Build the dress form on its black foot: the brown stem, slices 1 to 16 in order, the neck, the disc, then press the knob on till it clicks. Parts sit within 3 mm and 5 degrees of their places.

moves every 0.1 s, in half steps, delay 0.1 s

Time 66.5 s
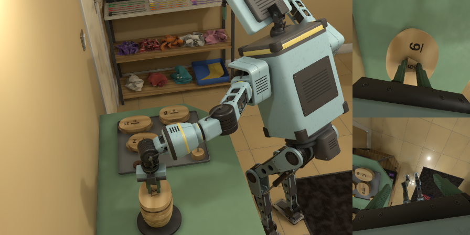C538 R555732769500600500579500561110e624712774 L452801520500600499600500505025e523737549

hold
hold
hold
L500502500500500500517
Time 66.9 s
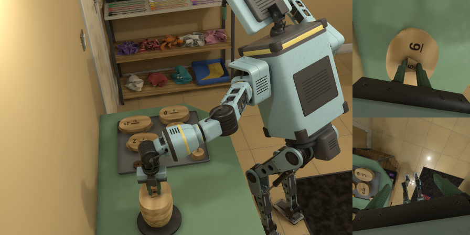C538 R555732769500600500579500561110e624712774 L452802520500600499600500505025e523737549

hold
hold
hold
L500496503
L497478514
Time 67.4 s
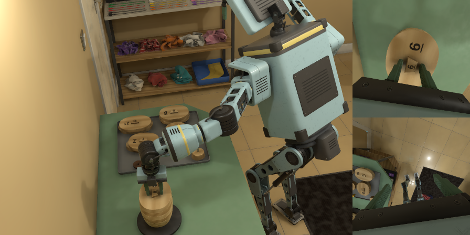C538 R555732769500600500579500561110e624712774 L452803520500600499600500505042e523737549

L494462534500498500500
L487472566500488500500
L481496595500478500500
L480516607500466500500
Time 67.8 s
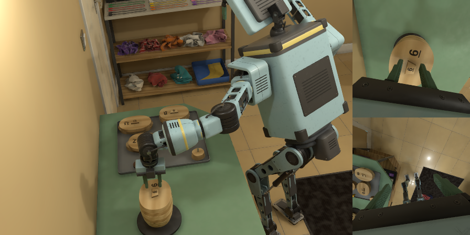C538 R555732769500600500579500561110e624712774 L451797527500600499600500509042e524734549

L480524607500458500500
L480528607503454500500e477504508
L479528606503454500500e472508511
L479530606500454500500
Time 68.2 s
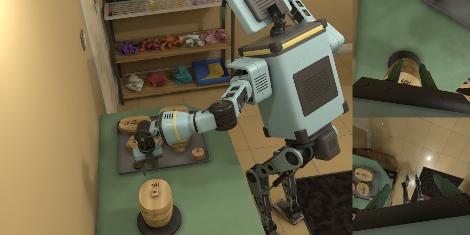C538 R555732769500600500579500561110e624712774 L446802550500600499593501537042e522732550

L480530607500452500500
L480528607501452501500
L480528605501454501500
L479530606500454500500
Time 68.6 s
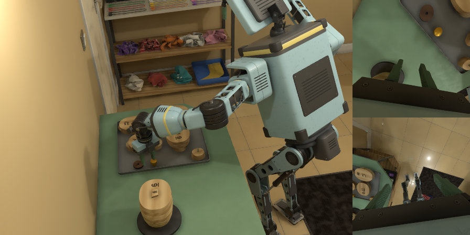C538 R555732769500600500579500561110e624712774 L441808573500600499575501566042e513733554

L480530607501452499500e446522534
L480528607501452501500e446528537
L479528606501452501500
L480528605500454500500
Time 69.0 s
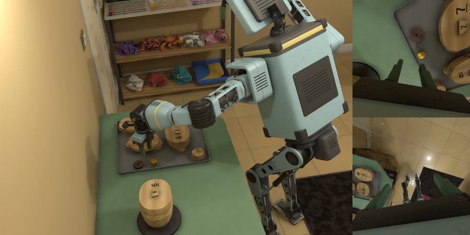C538 R555732769500600500579500561110e624712774 L436815596499600499548501588042e501737561

L479530606500454500500
L479532606500456500500
L480534605500460500500
L481540600501470501500
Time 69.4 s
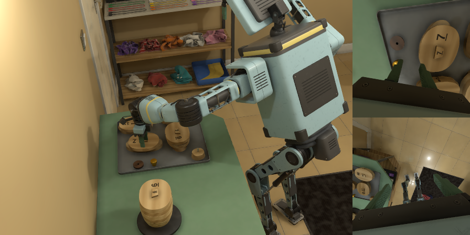C538 R555732769500600500579500561110e624712774 L432821619500600499516501599042e489743573

L484546592501482501500
L490550561500492500500
L493548530
L497530506
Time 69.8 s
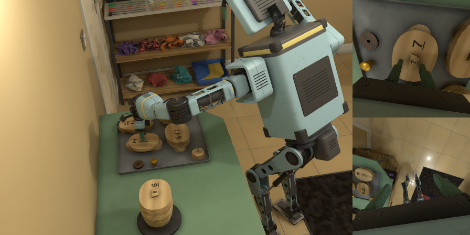C538 R555732769500600500579500561110e624712774 L428831638500600499500501600042e480751587

hold
hold
hold
L499500501500500500460
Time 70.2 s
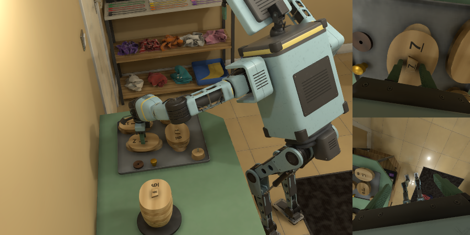C538 R555732769500600500579500561110e624712774 L428835639500600499500501600042e479752588

L500500500500500500460
L500500500500500500463
hold
hold
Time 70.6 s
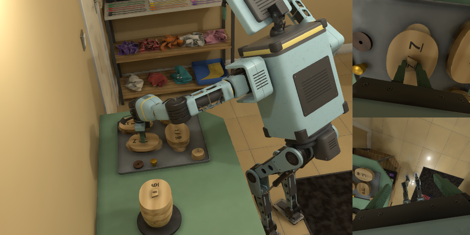C538 R555732769500600500579500561110e624712774 L428835639500600499500501600025e479752588

L500498500
L500492500
L501474499
L501454493
L507440465500506500500
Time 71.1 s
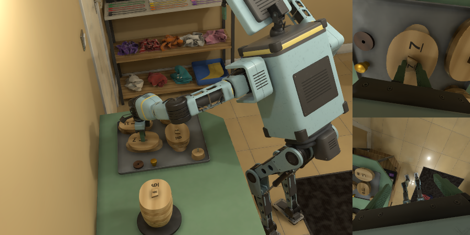C538 R555732769500600500579500561110e624712774 L428831638500600499500501600025e479752588

L513436434500514500500
L517442415500522500500
L517450412501530499500
L516458414500536500500e548474441
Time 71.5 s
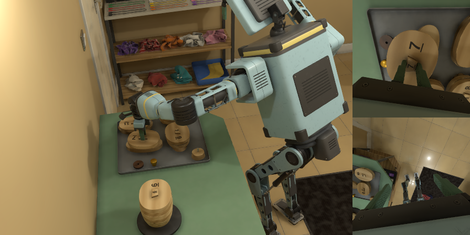C538 R555732769500600500579500561110e624712774 L431819624499600499512501599025e486745577

L516462417500538500500e548482446
L516464417500538500500
L516464414499536499500
L517464415499536499500
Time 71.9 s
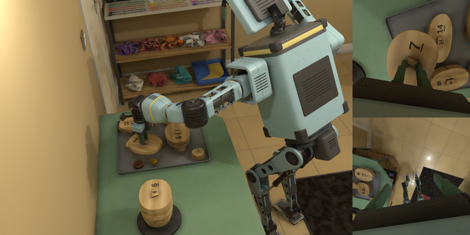C538 R555732769500600500579500561110e624711774 L434810606499600500540501592025e496740565

L516464417500536500500
L516464417500538500500
L516466417500538500500
L516466417500536500500
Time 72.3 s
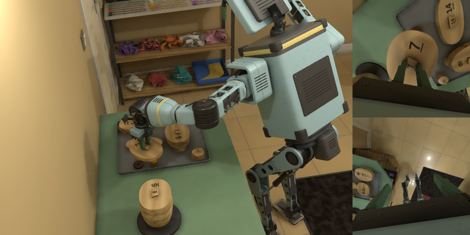C538 R555732769500600500579500561110e624712774 L438803588499600500563501578025e507735558

L516466414500536500500e541496476
L516468414499538499500
L517470415500536500500
L516470414500536500500
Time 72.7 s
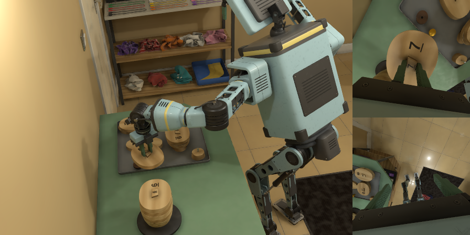C538 R555732769500600500579500561110e624712774 L442796570500600500582500557025e516734552

L516472414500538500500
L517478412499538501500
L519482411499536501500
L517486410499536499500
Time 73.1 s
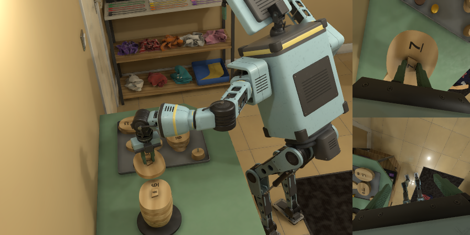C538 R555732769500600500579500561110e624712774 L446790551500600500594500533025e522732550

L517490407499536499500
L519500400500532500500
L519508400500524500500
L514520418499514501500
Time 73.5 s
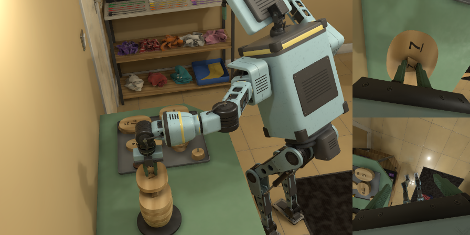C538 R555732769500600500579500561110e624712774 L450789530501600501600499510025e525733549

L510528442
L504520470
hold
hold
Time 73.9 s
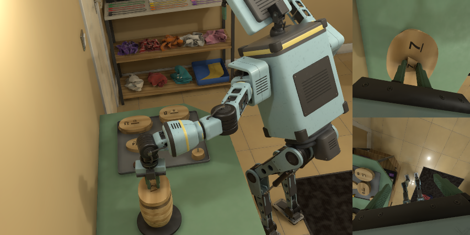C538 R555732769500600500579500561110e624712774 L452794520500600500600500505025e524736549

hold
L501506499
L501512499499500499500
L500514500
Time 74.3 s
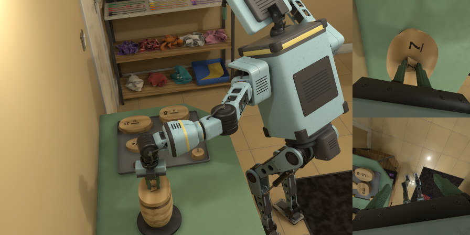C538 R555732769500600500579500561110e624712774 L452794520500600500600500506025e524736549

L499514501
L500514500
L501512499
L500508500
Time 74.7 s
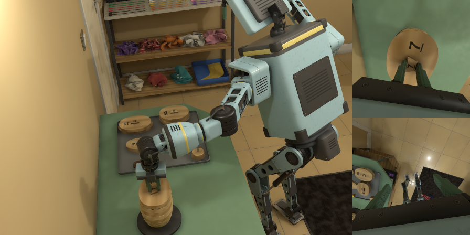C538 R555732769500600500579500561110e624712774 L452798520501600499600499505025e523737548

hold
hold
hold
L500502500501500499517
hold
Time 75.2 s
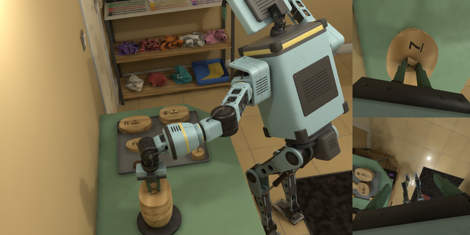C538 R555732769500600500579500561110e624712774 L452798520500600499600500505025e524738548

hold
hold
L501488507
L501466521
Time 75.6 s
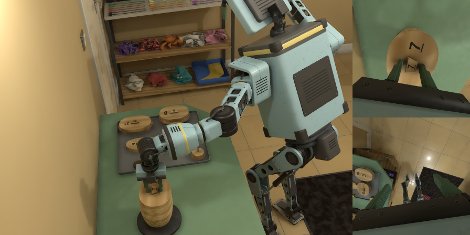C538 R555732769500600500579500561110e624712774 L452798520501600500600499505042e523738548

L500462548500496500500
L498480583500490500500
L498500606500484500500e520492494
L501510612500476500500e514502494
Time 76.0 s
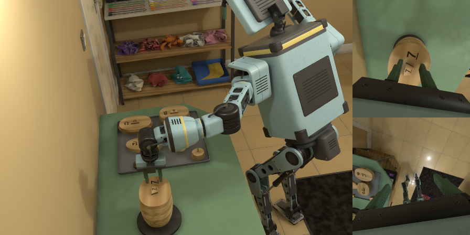C538 R555732769500600500579500561110e624712774 L452792530501600499600500509042e527734548

L501516612500470500500e504500499
L501520612500466500500
L503522613501464499500
L504522612503462500500
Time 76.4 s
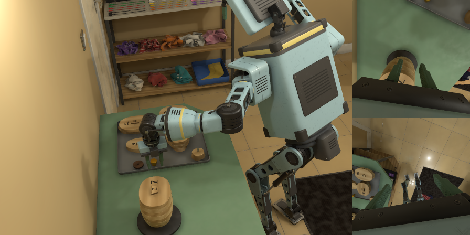C538 R555732769500600500579500561110e624712774 L452796554500600498596500529042e528733547

L504522612503462500500
L505522610501464499500e470506510
L505522610500464500500e465508513
L508520610500464500500e456508518
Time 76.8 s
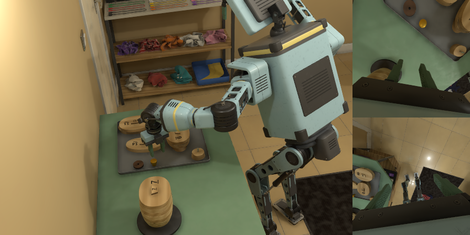C538 R555732769500600500579500561110e624712774 L452800578500600499584500554042e523733549

L508520610500464500500
L508520610503462500500
L510522609503462500500
L511522610500464500500
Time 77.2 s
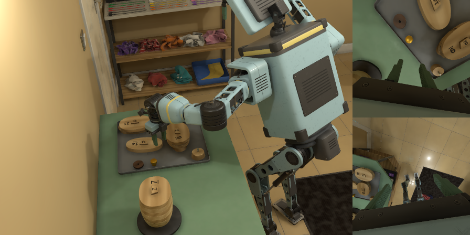C538 R555732769500600500579500561110e624712774 L454805602500600499567501575042e512735554

L511522610500464500500
L512520609501464501500
L514520610501462501500
L515520609501462499500
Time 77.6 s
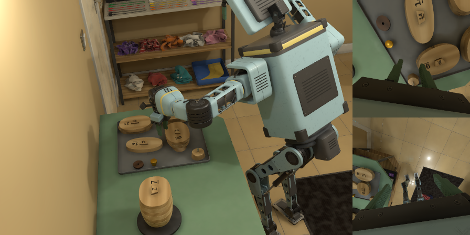C538 R555732769500600500579500561110e624712774 L456810625499600499544501590042e499738563

L515522609501464499500
L518522609500464500500
L517520610501464501500
L518520609501464501500
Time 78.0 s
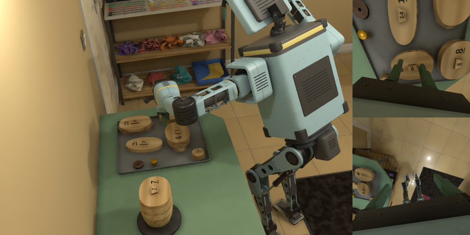C538 R555732769500600500579500561110e624712774 L459814649500600500519501598042e485745578

L520522608500466500500
L521526609500470500500e460530599
L521530606500478500500
L520534602501488501500
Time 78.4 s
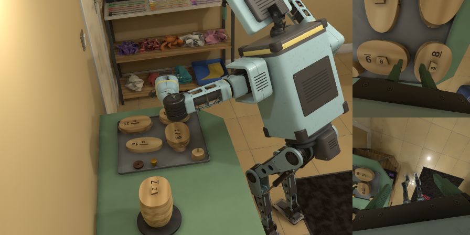C538 R555732769500600500579500561110e624712774 L463820673500600499494501600042e475753598

L518542581501494501500
L510548544
L504540516
hold
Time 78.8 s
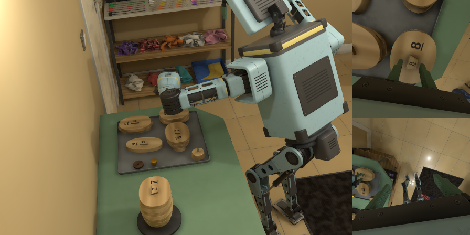C538 R555732769500600500579500561110e624712774 L466828689499600499488500599042e472759614

L500504500
hold
hold
L500498500500500500460
L500498500500500500460
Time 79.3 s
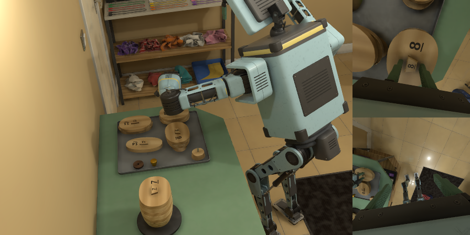C538 R555732769500600500579500561110e624712774 L467831690499600500488500599042e472760615

L500500500500500500460
L500500500500500500472
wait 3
L500498500
L499484499
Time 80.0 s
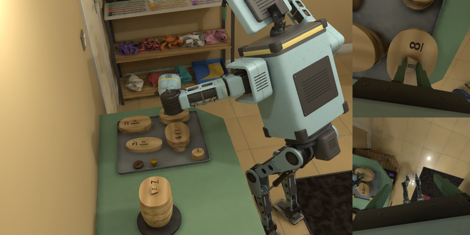C538 R555732769500600500579500561110e624712774 L467831690499600500488500599025e472760615

L497464497
L493448476500502500500
L489442441500506500500
L482444411500512500500
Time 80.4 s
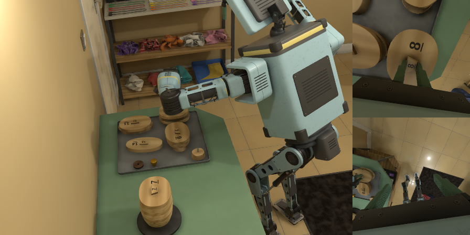C538 R555732769500600500579500561110e624712774 L466824688499600500488500599025e472758612

L479456397499520499500
L479464394499526499500
L479468394499532499500
L480470392499534499500
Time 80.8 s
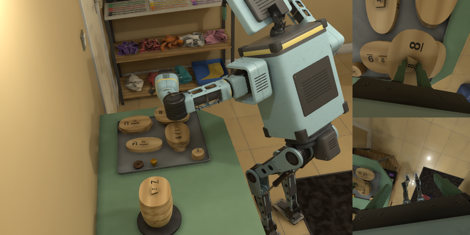C538 R555732769500600500579500561110e624712774 L462814667499600500502500600025e477750592

L482470391499536499500
L482472391500536500500
L483472390500536500500e562476424
L485470391500536500500
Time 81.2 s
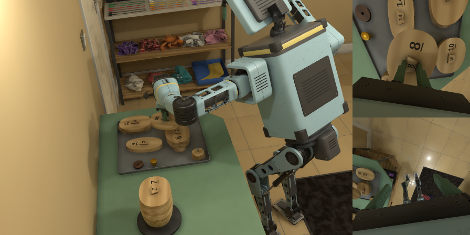C538 R555732769500600500579500561110e624712774 L458808644500600500528500596025e488743574

L485470391500536500500
L486472390497536500500
L486472392497536500500
L486472392500536500500e561490459
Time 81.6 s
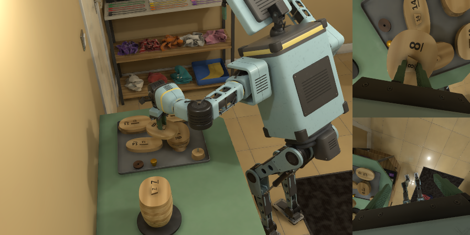C538 R555732769500600500579500561110e624712774 L455801620500600500552500585025e503738560

L489472390500536500500e559496463
L490472391500536500500
L492470390497536500500
L493470391497536500500
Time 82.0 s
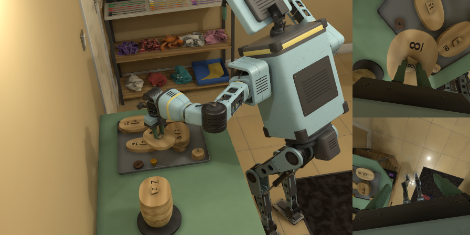C538 R555732769500600500579500561110e624712774 L453795597500600500573500568025e516736552

L493472391499536501500
L493474388500536500500e534504486
L493474388500536500500
L495478390500538500500
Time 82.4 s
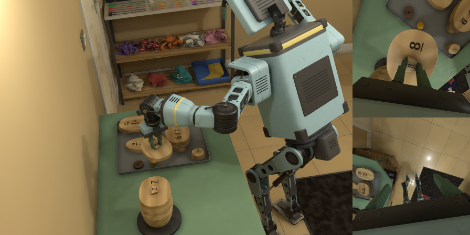C538 R555732769500600500579500561110e624712774 L452789573500600500588500547025e525735548

L497480390499536501500
L499484388499534501500
L499490388497532500500
L499496385497528500500
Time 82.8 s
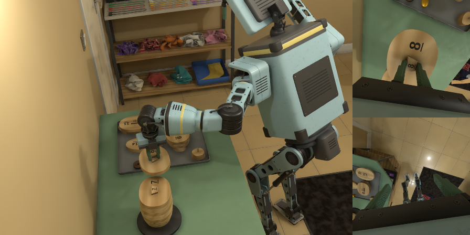C538 R555732769500600500579500561110e624712774 L452785549500600500597500522025e529735547

L499504385499520501500
L500514401499512501500
L500526426497506500500
L500526455
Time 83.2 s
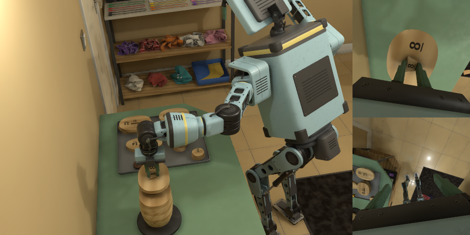C538 R555732769500600500579500561110e624712774 L452786526500600500600500507025e526735548

L499514482
hold
L500500500500500500500
hold
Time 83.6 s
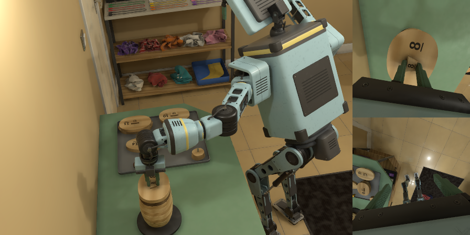C538 R555732769500600500579500561110e624712774 L452789519500600499600500506025e524737548

hold
L499504501
L499508501501502499500
L499512501
